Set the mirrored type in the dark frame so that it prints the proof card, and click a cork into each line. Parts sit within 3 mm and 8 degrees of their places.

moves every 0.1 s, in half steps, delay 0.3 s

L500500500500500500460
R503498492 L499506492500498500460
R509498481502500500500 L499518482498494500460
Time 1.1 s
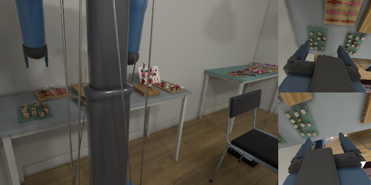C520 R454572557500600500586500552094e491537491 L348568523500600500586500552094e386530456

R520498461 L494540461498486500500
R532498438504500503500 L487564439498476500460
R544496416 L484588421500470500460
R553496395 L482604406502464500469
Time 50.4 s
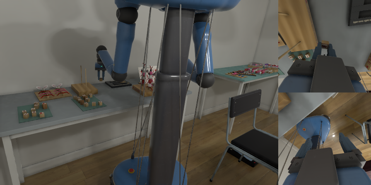C520 R581609574500600500597500523094e599565497 L433603605496600507599504510023e472572538

L561510613492578497500
L551518603496568497500
L541526589500556498500
L531534572502542498500
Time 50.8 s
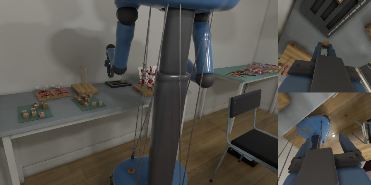C520 R581609574500600500597500523094e599565497 L448604632499600501585501448023e471563560

L522542552502530500500
L515542533502518500500
L508532515502508500500
L501520504502504500500
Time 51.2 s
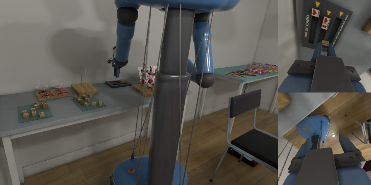C520 R581609574500600500597500523094e599565497 L456610650500600499559499420023e472554573

hold
hold
hold
hold
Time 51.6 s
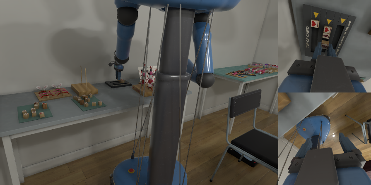C520 R581609574500600500597500523094e599565497 L457617653500600500554500416023e472553574

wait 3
L500508500
L500516500
L500520500
L500522500
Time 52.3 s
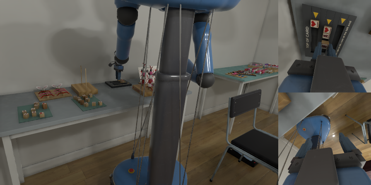C520 R581609574500600500597500523094e599565497 L457617653500600500554500416023e472553575

L502522500
L504518503
L504510503
L504506503
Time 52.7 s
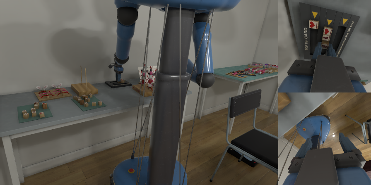C520 R581609574500600500597500523094e599565497 L457622653500600500554500416023e472552575

L504502503
hold
hold
L502500500500500500510
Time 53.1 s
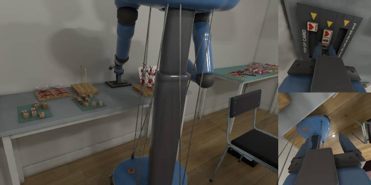C520 R581609574500600500597500523094e599565497 L458624653500600500554500416023e473552576

L502500500500500500509
hold
hold
L500500500
hold
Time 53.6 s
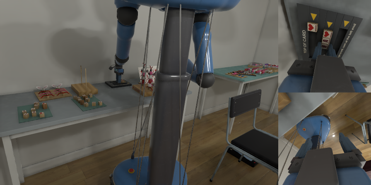C520 R581609574500600500597500523094e599565497 L458624653500600500554500416023e473552576

L498498500
L500486500
L498470498
L493454483500498500500
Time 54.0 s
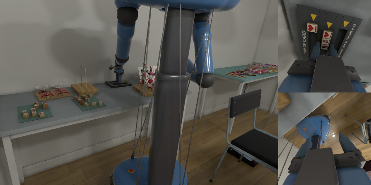C520 R581609574500600500597500523094e599565497 L458624654500600500554500416032e473552576

L484444463500494500500
L470446433500490500500
L456452404500486500500
L447462384500482500500
